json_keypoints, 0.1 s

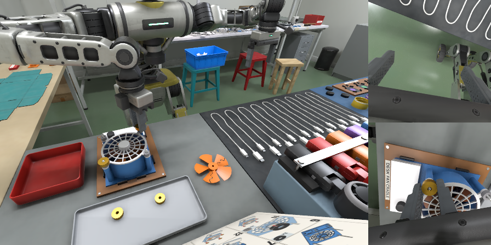R 355 -179 896, 0 0 -100, 95 31 0, 24. L 266 381 972, 0 0 -100, 0 -100 0, 110. Base. Camera 789 -259 1223, -70 38 -60, 47 88 0
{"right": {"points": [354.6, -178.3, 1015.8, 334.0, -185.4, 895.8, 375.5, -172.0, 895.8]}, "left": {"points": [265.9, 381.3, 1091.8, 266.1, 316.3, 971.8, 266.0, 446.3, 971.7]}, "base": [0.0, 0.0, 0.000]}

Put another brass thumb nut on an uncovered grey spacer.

{"right": {"points": [354.9, -178.0, 1015.8, 345.0, -180.7, 895.8, 364.6, -176.6, 895.8]}, "left": {"points": [266.1, 380.9, 1092.2, 266.4, 315.9, 972.2, 266.3, 445.9, 972.2]}, "base": [0.1, 0.0, 0.000]}
